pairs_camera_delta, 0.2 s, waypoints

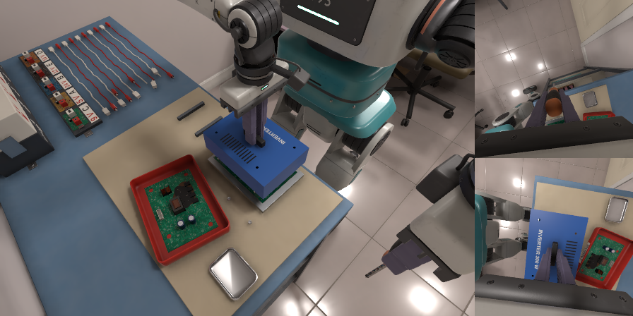R 39 -50 601, 5 57 82, -74 57 -35, 14. L 213 122 342, 5 57 82, -85 46 -26, 29. Base. Camera 614, -5 -57 -82

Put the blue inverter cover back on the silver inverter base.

R: position x=+1 y=+12 z=+17 rotation rx=+0.1 ry=+0.1 rz=-0.1 grip=-13 | L: position x=+0 y=+0 z=+0 grip=-29 | base forward=+0 left=+0 turn_left=+0.0
